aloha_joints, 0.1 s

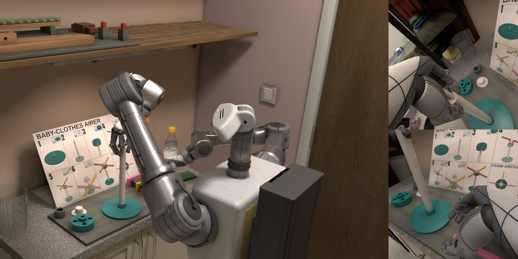R joints 39 84 -42 124 -94 33 -126, 488 -175 95, -10 64 -76, 99 15 0, 44, tips 14 21 134, 26 81 135, 6 81 135, -11 43 71. L joints 133 20 -112 70 -61 102 -47, 557 -50 259, 0 0 -100, -26 -97 0, 21, tips 15 -31 134, 26 -67 135, 7 -69 135, -11 -43 71. Torso joints 636. Base. Camera -482 1005 922, 53 -77 -36, -80 -59 8
[2.325, 0.351, -1.949, 1.226, -1.072, 1.773, -0.812, 0.20, 0.015, -0.031, 0.134, 0.026, -0.067, 0.135, 0.007, -0.069, 0.135, -0.011, -0.043, 0.071, 0.675, 1.468, -0.741, 2.172, -1.640, 0.584, -2.201, 0.42, 0.014, 0.021, 0.134, 0.026, 0.081, 0.135, 0.006, 0.081, 0.135, -0.011, 0.043, 0.071, 0.636, 0.000, 0.000, 0.000]

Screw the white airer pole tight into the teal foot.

[2.340, 0.393, -1.920, 1.313, -1.149, 1.693, -0.924, 0.16, 0.015, -0.033, 0.134, 0.026, -0.066, 0.135, 0.007, -0.066, 0.135, -0.011, -0.043, 0.071, 0.676, 1.467, -0.741, 2.173, -1.641, 0.585, -2.199, 0.42, 0.014, 0.021, 0.134, 0.026, 0.081, 0.135, 0.006, 0.082, 0.135, -0.011, 0.043, 0.072, 0.636, 0.000, 0.000, 0.000]
